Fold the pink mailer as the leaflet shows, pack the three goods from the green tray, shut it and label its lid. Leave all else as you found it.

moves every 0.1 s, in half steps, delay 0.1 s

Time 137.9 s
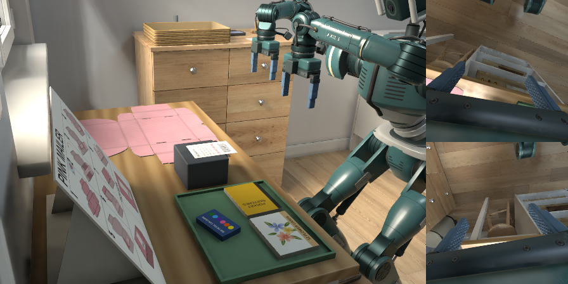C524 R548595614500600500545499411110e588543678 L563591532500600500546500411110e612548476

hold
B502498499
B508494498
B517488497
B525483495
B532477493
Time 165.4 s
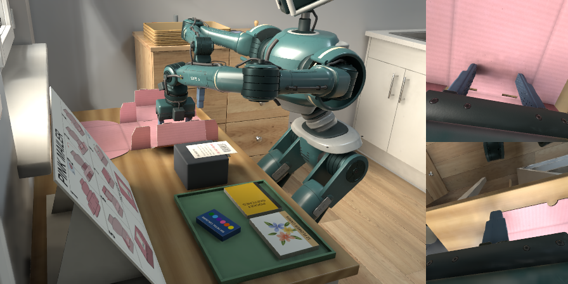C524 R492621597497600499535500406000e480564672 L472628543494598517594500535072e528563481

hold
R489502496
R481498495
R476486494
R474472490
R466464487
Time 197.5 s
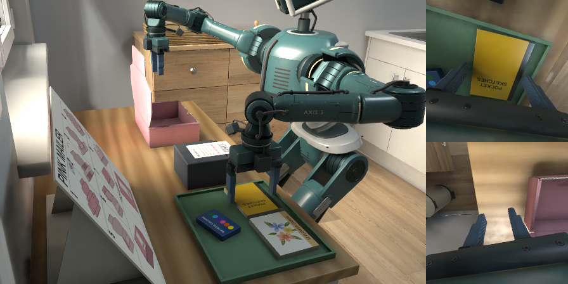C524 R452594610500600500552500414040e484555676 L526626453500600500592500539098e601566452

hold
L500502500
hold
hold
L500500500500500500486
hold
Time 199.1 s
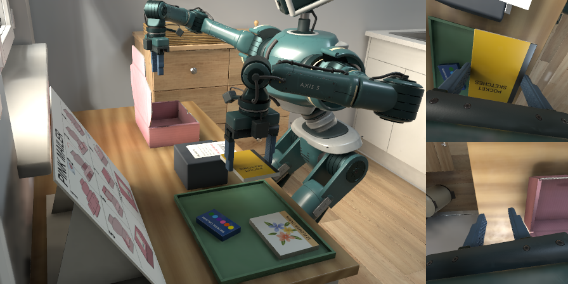C524 R452594609500600500552500414040e484555676 L520603460500600500592500539089e592558452

L418496602500502500500e403448518
L415502604e397454526
L415504607501502502500e395464533
L418504607e394470541
L420502610501502502500e396474550
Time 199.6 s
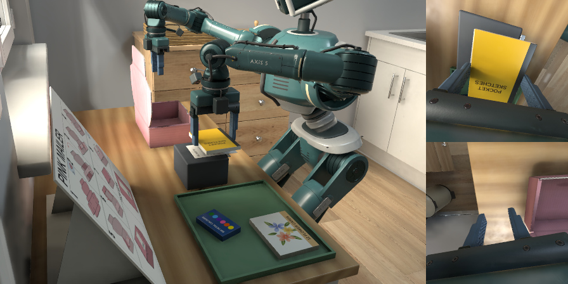C524 R452594609500600500552500414040e484555676 L498602487501600499593500537089e564547460

L427504613e401482556
L435504616e407484564
L443506620e413486570
L447506624e418490576
L449506626e421494584
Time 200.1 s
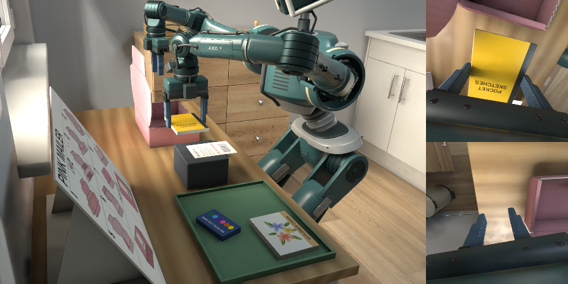C524 R452594609500600500552500414040e484555676 L481604518501600500593500537089e540542477

L450506627e425500591
L452506623e431504596
L455508615e441510595
L461510600e453512588
L470510577
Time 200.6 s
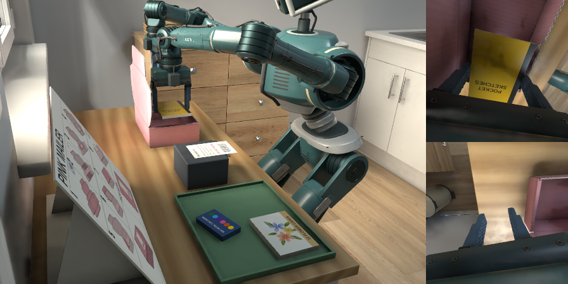C524 R452594609500600500552500414040e484555676 L468606550501600500593499537089e522544502

L482506544
hold
hold
hold
hold
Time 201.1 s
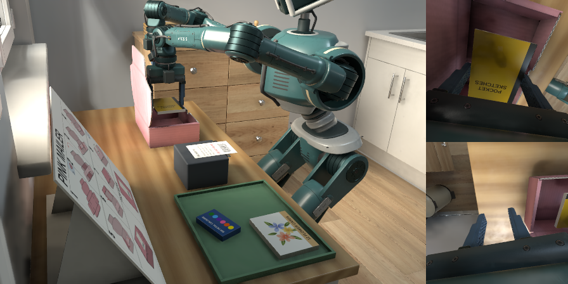C524 R452594609500600500552500415040e484555676 L465607558500600500593500537089e520545507

hold
L498512501500502500500
L497526503
L497548503500502500500
L498564501
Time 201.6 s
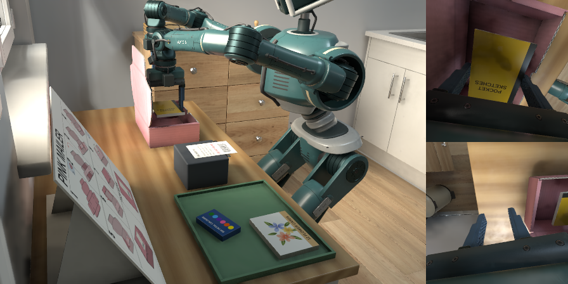C524 R452594609500600500552500414040e484555676 L464612558500600500593500536089e519548507

L500572500
L500568500e491526502
L498550501
L500530500
L500512500
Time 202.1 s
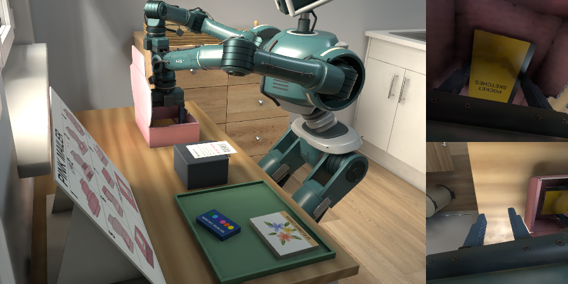C524 R452594610500600500552500414040e484555676 L464627558500600500594500535089e517555507

hold
hold
L500500500500500500510
hold
hold
hold
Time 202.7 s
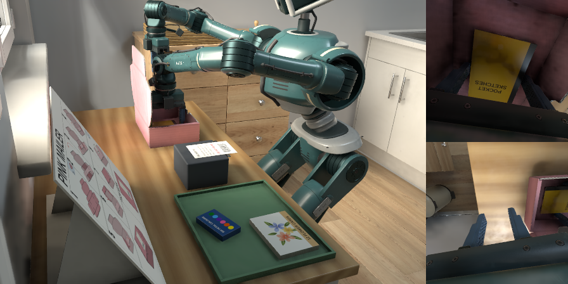C524 R452594609500600500552500414040e484555676 L464628559500600500594500535099e517555507

L500478500
L500442500
L502416493
L506414482
L517430455e528460461
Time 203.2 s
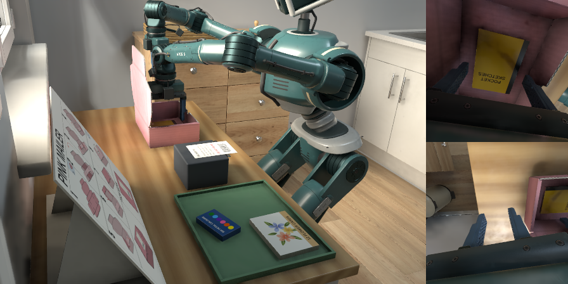C524 R452594610500600500552500414040e484555676 L465615558500600500594500535099e519548505

L530458418e541466430
L542476387e554478406
L546484376e563488401
L549486374e571492404
L548486377
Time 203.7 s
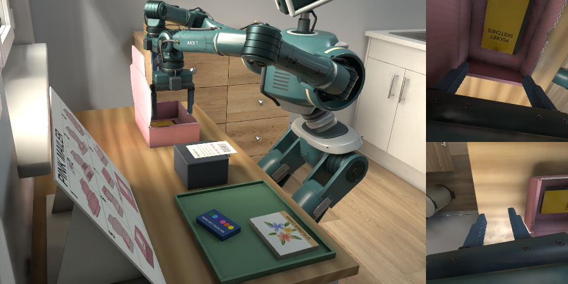C524 R452594609500600500552500415040e484555676 L474605533499600501594500535099e534542483

L553488376
L558492379
L565494381499498498500e593510431
L569498386e595514439
L572498386499498498500e600520445
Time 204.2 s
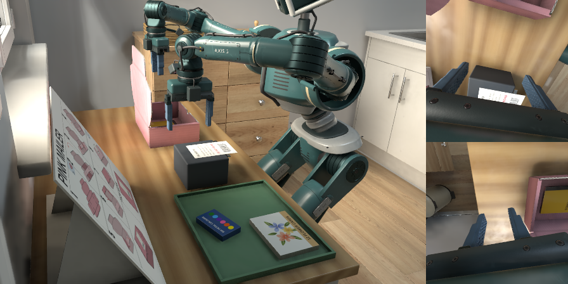C524 R452594609500600500552500415040e484555676 L489603501499600500593500536099e558545463

L572498386499498498500e599526454
L572498386499496498500e599530462
L570498387e592534470
L572500386e590538477
L569500388500498500500e581538485
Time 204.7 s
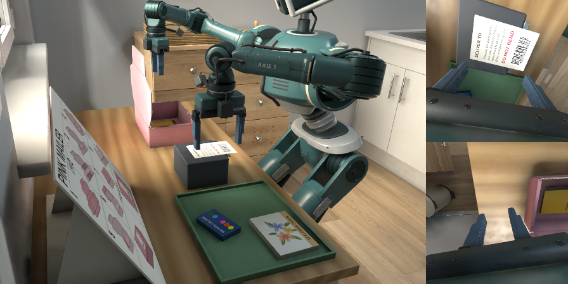C524 R452594609500600500552500414040e484555676 L509602470500600500593500538099e585554453

L562506396e570538491
L555512407499498498500e556532495
L547520419499498498500
L541528427
L538532432
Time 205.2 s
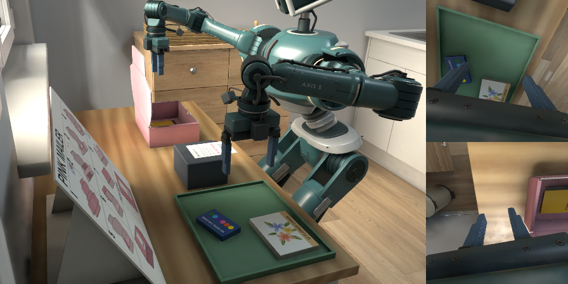C524 R452594610500600500552500414040e484555676 L524606446500600501592500539099e599563452

L536532437
L536532437
L537532435
L536530437
L536530437
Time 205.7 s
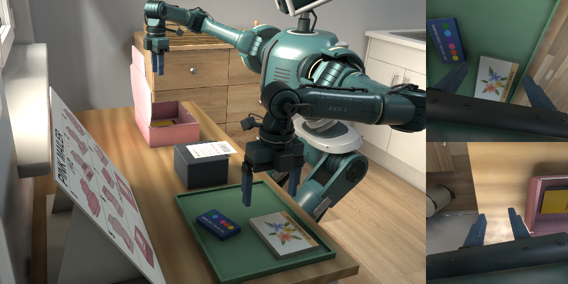C524 R452594609500600500552500414040e484555676 L534614429500600500592500539099e606568452

L527524449
L514514473
hold
hold
hold
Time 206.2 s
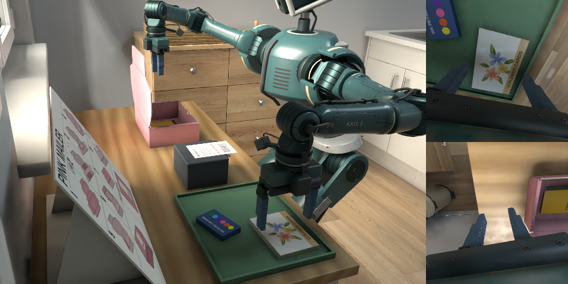C524 R452594610500600500552500414040e484555676 L539618420500600500592500539099e607569453

L498512501
L497526500
L500534500
L500530500
L500524500
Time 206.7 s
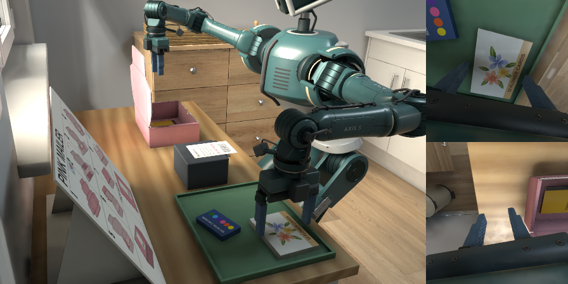C524 R452594609500600500552500414040e484555676 L539624420500600500592500539099e607570453

L498518501
L498510501
L500504500
hold
hold
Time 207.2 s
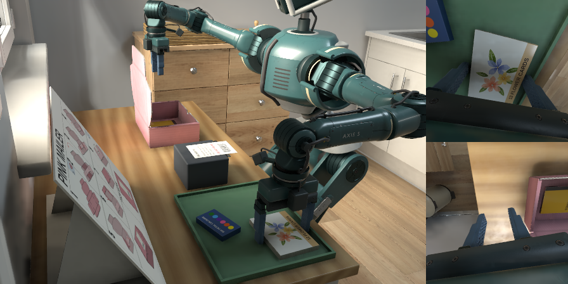C524 R452594609500600500552500415040e484555676 L539627420500600500592500539099e607570453

L500500500500500500485
hold
hold
hold
L498496501
L495474509500500500495
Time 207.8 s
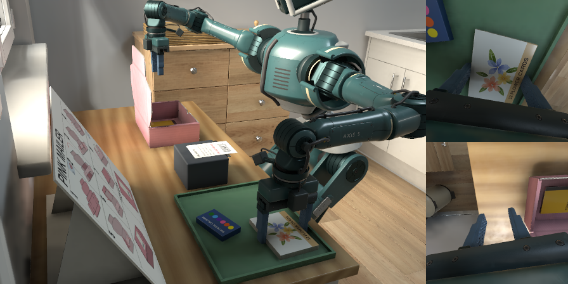C524 R452594609500600500552500414040e484555676 L539627421500600500592500539088e607570453

L487448521
L470436551
L454436582e479474499
L444438598
L442438603
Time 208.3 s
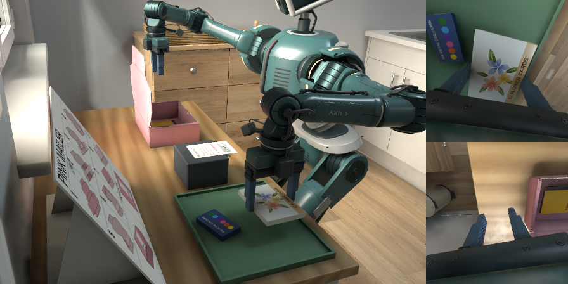C524 R452594610500600500552500414040e484556676 L529611436500600499592500539087e603565452

L441448604
L438456604
L433472605500502500500
L429488606500504500500e425454510
L426498605e418454516
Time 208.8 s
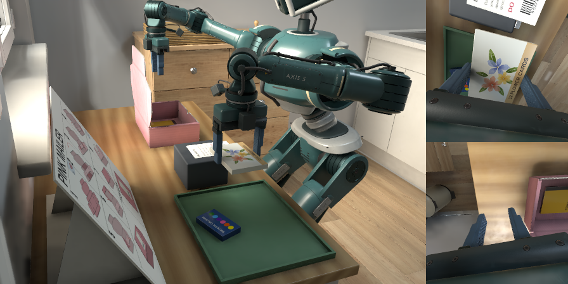C524 R452594609500600500552500414040e484555676 L510602466501600499593500538087e586555453

L426500605501502502500e411462522
L423502608501504502500e406468528
L423502605e403472536
L426502608e402474545
L432502609501502502500e407478551
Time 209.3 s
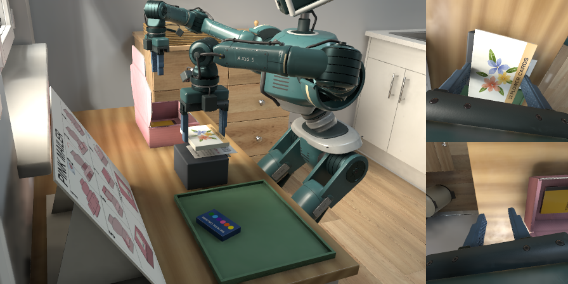C524 R452594609500600500552500414040e484555676 L492603492501600499593500536087e561546461

L440504612e412482557
L445504616e415486563
L448504619e418490568
L452504621e422492575
L455506621e427496581
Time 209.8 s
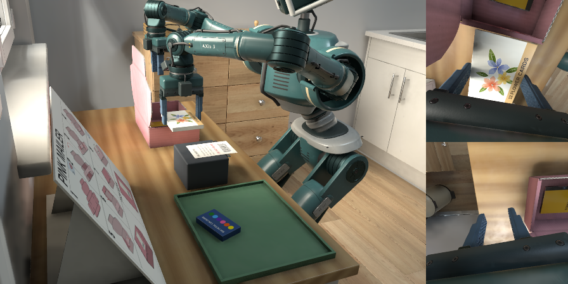C524 R452594609500600500552500414040e484555676 L477604523500600500593500535087e538542479

L456506620e431500589
L456506620e437506594
L458506613e446510594
L464508595e458510584
L472510573
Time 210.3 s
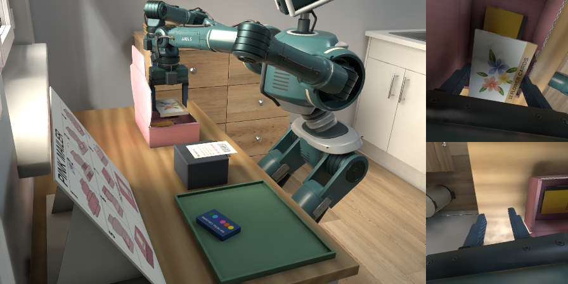C524 R452594610500600500552500414040e484555676 L466606553500600500594500535087e522544503

L484508540
L495502512
R502500499
hold
L499502498
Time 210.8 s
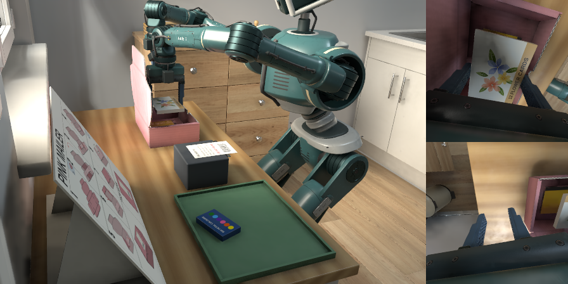C524 R452594609500600500552500415040e484555676 L464607559500600500594500535087e520545508

L500510497
L502524499
L502540499
L500554500
L500560500
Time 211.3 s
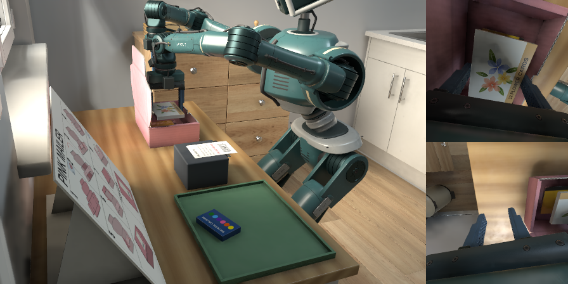C524 R452594609500600500552500414040e484555676 L464615558500600500594500535087e519549507

L500558500
L500542500
L502526499
L500512500e500498503
hold
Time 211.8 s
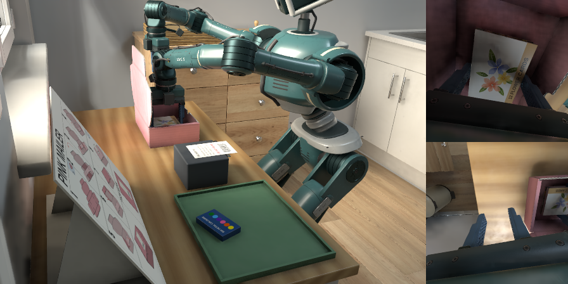C524 R452594609500600500552500414040e484555676 L465625558500600500594500535087e517553507

hold
hold
L500500500500500500511
hold
hold
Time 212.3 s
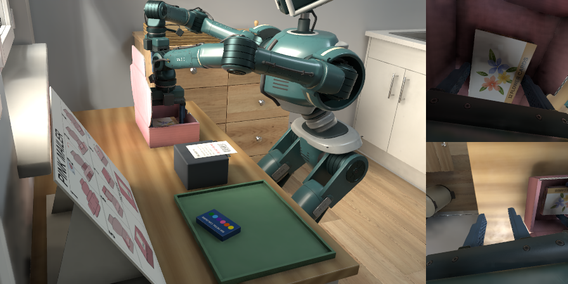C524 R452594609500600500552500414040e484555676 L464625558500600500594500535098e517553507

hold
L500494500
L500462500
L502428496
L509420480
L517432455
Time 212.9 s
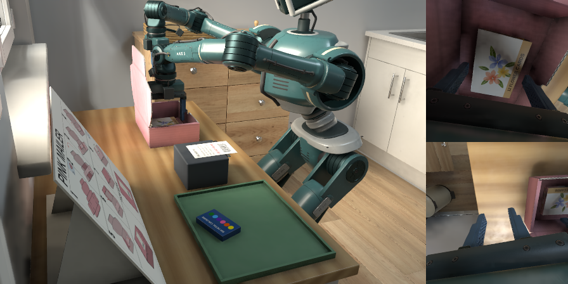C524 R452594609500600500552500414040e484555676 L465615558499600500594500535098e520548505

L530456420e541470430
R500500500 L540474392e552476410
L544484378e563484404
L546486374
L546488376
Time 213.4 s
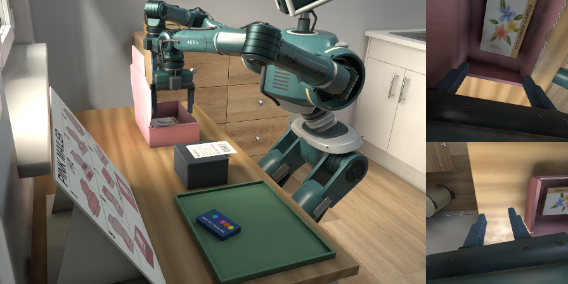C524 R452594609500600500552500415040e485555676 L474605533499600500594501535098e534542483

L544488375
L541492375499492498500e577506430
L537494373499484498500e576506442
L536496371499480498500e573512447
L535498373500480500500e571516454
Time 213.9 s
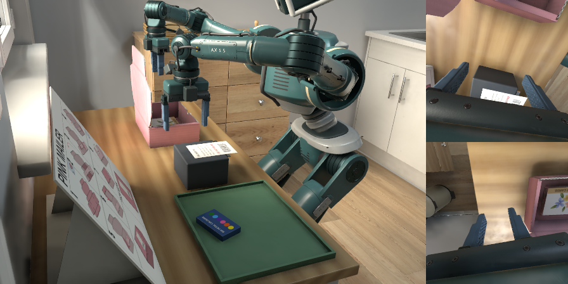C524 R452594610500600500552500414040e485555676 L485603499499600500591500542098e555545465

L535500373500482500500
L535498373499482498500
L535498373499480498500
L533500374500480500500e546516480
L531502378500480500500e538512487
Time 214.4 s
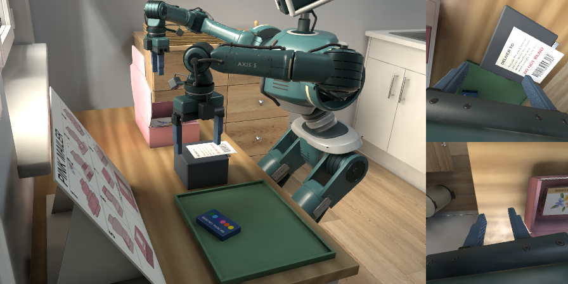C524 R452594609500600500552500414040e484555676 L495603465500600500582500558098e571550456

L531506384499482498500e531512490
L528522402499488498500
L522536420
L519544432
L517548436
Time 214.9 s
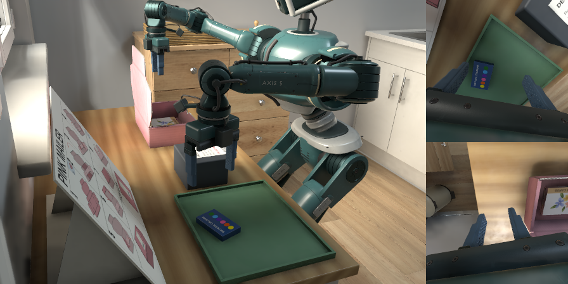C524 R452594609500600500552500414040e485555676 L502608439500600501575499566098e576555454

L515550440
L515546446
L510530465
hold
hold
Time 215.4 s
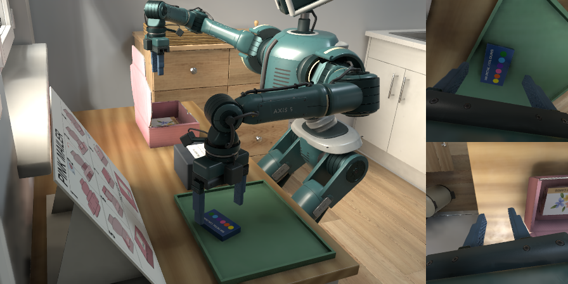C524 R452594609500600500552500414040e485555676 L506618426500600500575499566098e576560453

hold
L500506500500500500464
L498514501
L497518500500502500500
L497518500
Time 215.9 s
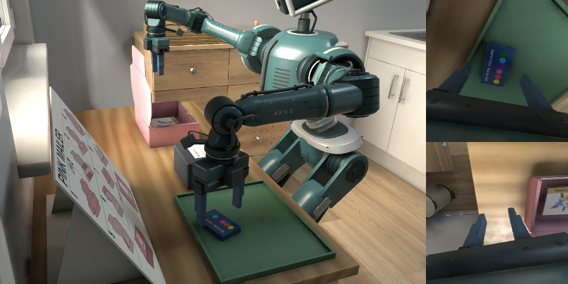C524 R452594609500600500552500414040e485555676 L506620427500600500575500566081e576560453

L498522501
L498526501
L500524500e500504500
L500518500e501498502
L500510500
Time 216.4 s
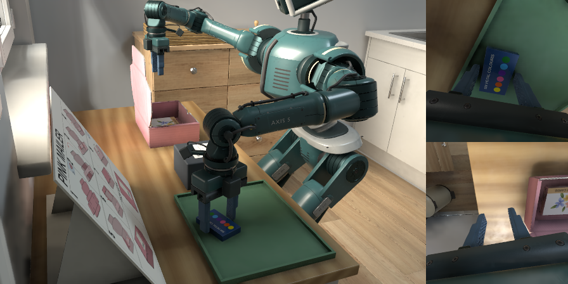C524 R452594609500600500552500414040e484555676 L506626427500600500576500565062e575562453

hold
hold
hold
L500500500500500500484
hold
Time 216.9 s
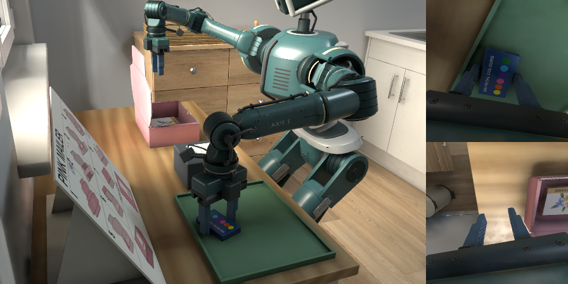C524 R452594609500600500552500414040e484555676 L506627427500600500576500565057e575562453

hold
hold
L499482506
L497452515500500500493
L488424539500500500504
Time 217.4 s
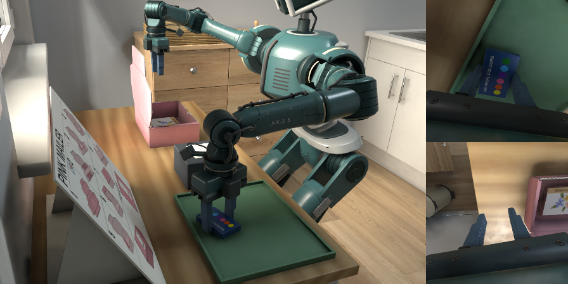C524 R452594609500600500552500414040e484555676 L505620429500600500576500565051e576560453

L479408569
L474412594500502500500e493458511
L472426607500506500500
L471452618500514500500
L468478628502520499500
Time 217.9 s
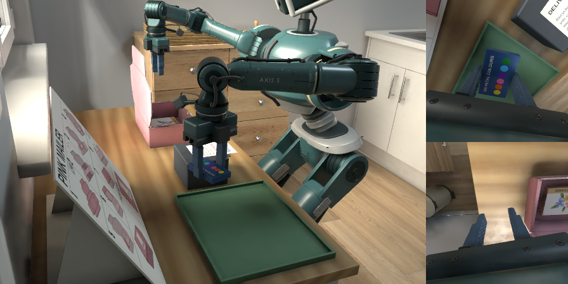C524 R452594609500600500552500414040e484556676 L498603452500600499579501561051e574551455

L468496633502524499500e460478518
L466502635502524499500e451476522
L467502636500526500500e445476528
L466504637501526502500
L465502636501522502500
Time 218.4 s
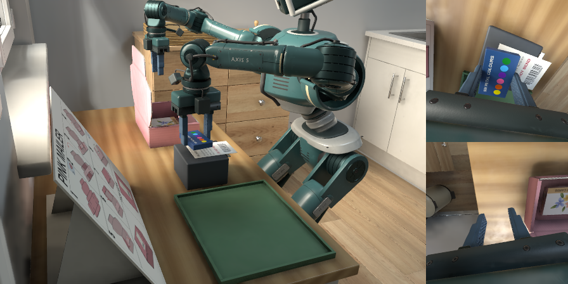C524 R452594609500600500552500414040e484555676 L489603488500600499591500542051e560546462

L462504633502514499500
L458506634502508499500e417480563
L454506632501504502500
L451504632
L451506632
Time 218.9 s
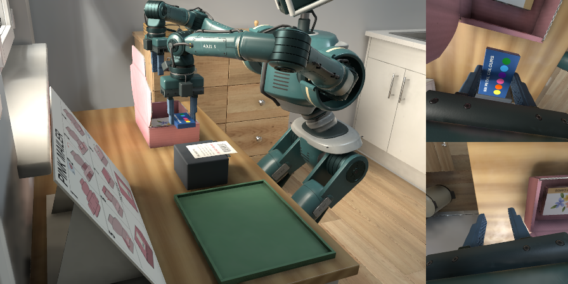C524 R452594609500600500552500414040e484555676 L478604524500600500594500535051e538542479

L451506626e427498597
L453506625e435500603
L456508617
L463510596
L474508563
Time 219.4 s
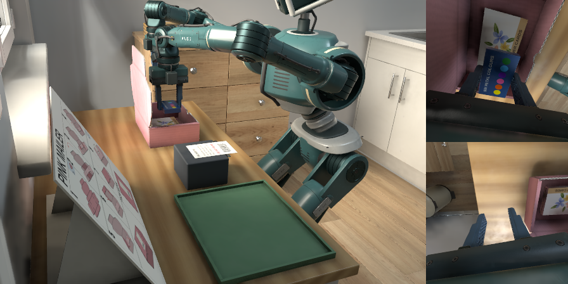C524 R452594610500600500552500414040e484555676 L466606555500600500594500535051e521544504

L489504527
hold
hold
hold
hold
